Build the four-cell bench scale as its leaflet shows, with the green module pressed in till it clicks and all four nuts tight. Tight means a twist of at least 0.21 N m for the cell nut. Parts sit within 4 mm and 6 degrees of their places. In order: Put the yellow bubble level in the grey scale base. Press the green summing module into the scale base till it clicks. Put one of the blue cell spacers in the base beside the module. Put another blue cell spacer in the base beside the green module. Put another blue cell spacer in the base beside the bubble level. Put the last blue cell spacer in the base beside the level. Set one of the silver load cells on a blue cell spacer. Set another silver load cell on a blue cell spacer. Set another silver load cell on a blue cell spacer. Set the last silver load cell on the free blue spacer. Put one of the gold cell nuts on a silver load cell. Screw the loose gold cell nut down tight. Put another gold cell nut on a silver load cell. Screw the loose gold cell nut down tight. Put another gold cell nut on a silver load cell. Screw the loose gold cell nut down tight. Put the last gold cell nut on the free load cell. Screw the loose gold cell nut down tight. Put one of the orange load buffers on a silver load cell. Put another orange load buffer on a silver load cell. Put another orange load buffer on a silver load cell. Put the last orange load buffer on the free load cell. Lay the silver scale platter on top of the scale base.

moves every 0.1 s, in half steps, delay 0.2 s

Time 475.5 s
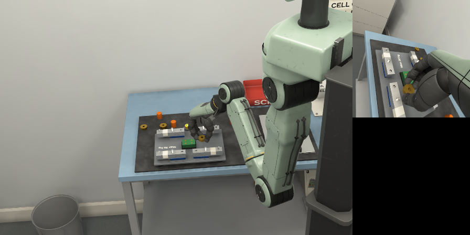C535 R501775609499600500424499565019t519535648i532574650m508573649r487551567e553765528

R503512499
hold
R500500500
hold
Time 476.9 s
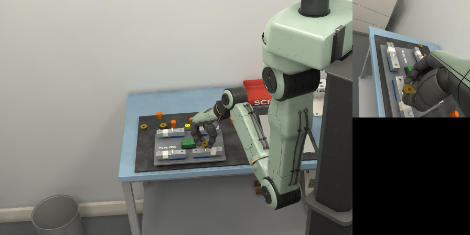C535 R502779607500600500424500565019t519535648i532574650m508573649r487551567e557758519

Re505460485
Re507462486
R501500498e506466487
Re504470491
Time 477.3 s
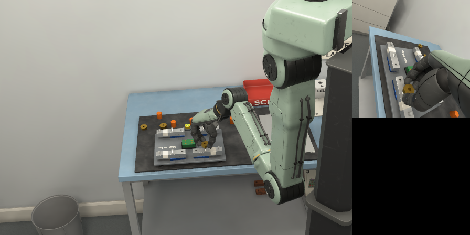C535 R502779607500600499424500565019t519535648i532573650m507573650r487551567e558749516

R500498500e503474493
R500498500e503480495
Re502488496
hold
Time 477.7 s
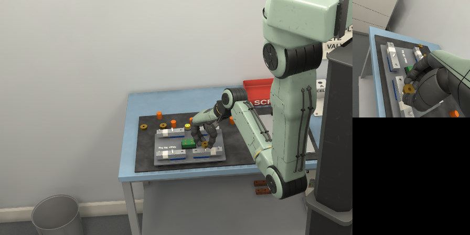C535 R502779607500600499424500565019t519535648i532573650m507573650r487551567e559742514

hold
hold
hold
R500500500499500502500t505525492i496482493
R502502501496498503500
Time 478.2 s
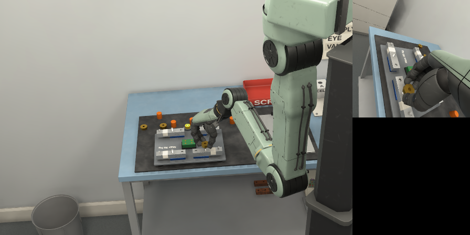C535 R502779607500600500424500565019t519535648i532573650m507573650r487551567e559741514

R502508501
R500512500
R499512497
R501510498
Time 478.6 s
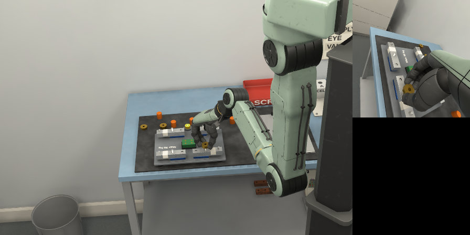C535 R502780607498600498423500564019t520535649i532573650m507573649r487551567e559741514

R500506500
hold
hold
Rt502519494i497486495m501495498
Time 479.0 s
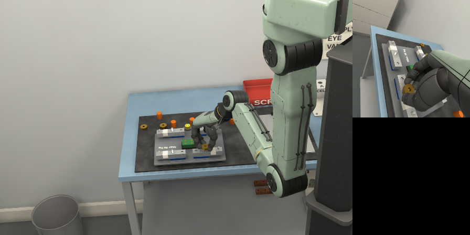C535 R502782607498600498423500564019t520535649i532573650m507572649r487551567e559741514

Rt501507499i499495499m500498500
Rt500499500i500501500m499500500
Rm499501500
hold
Rt500499500i500500499m500501500
Rt500497500i500502500m500503500
Rt500494500i499508500m501509500r500499503
Rt500492500i500512500m501511500r500497507
Rt500496500i499508500m501508500r500498509
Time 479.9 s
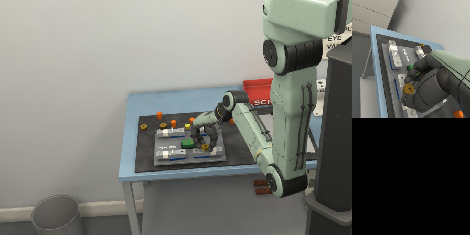C535 R502782607499600498423500564026t520531649i532577650m507576650r487551567e559741514

Rt500499500i499503500
Rt500501500r500500505
Ri500499500
R496498503501500498500
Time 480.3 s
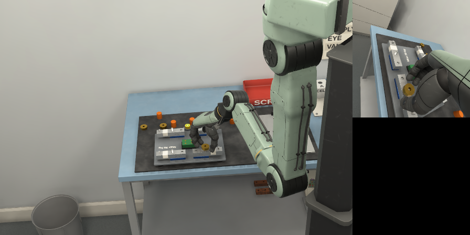C535 R502782607499600498423500564041t520526649i531586650m508586650r487549577e559741514

R494498504504500497500r500500501
R491500505
R489500504
R477500498
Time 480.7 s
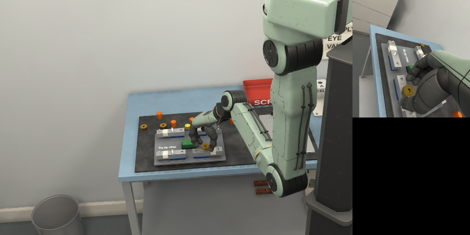C535 R501782608500600500423500564040t520526649i531586650m508586650r487549579e559741514

R462498495
R457498506t501504500
R463498522t500505499
R477500540t498508499
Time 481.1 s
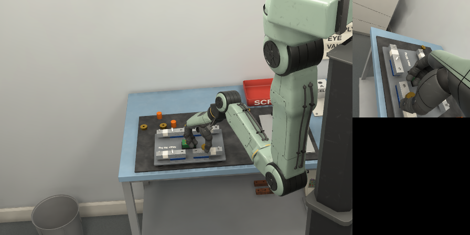C535 R496782607500600499423500564045t520522649i531586650m508586650r487549579e559741516

R496498549t496508499
R526500539t493505499
R544500519
R545500493t497496500
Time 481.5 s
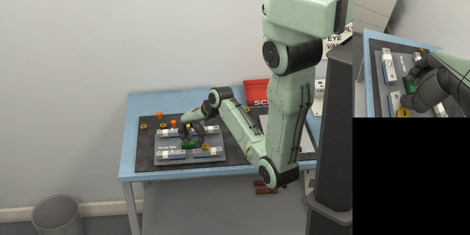C535 R492782615500600500424500564036t521530648i531586650m508586650r487549579e555741523

R535500472t499494501
R517502459t502492501
R499502455t504491502
R479502466t507494501
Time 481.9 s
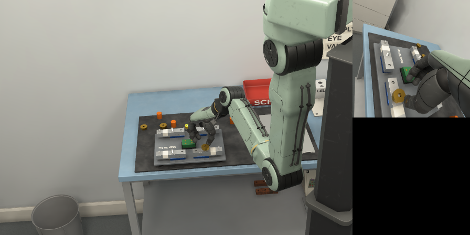C535 R501782613499600500423500564035t514532648i531586650m508586650r487549579e557741520

R462502482t508499501
R456500504
R461500521t503505500
R479500539t500506500
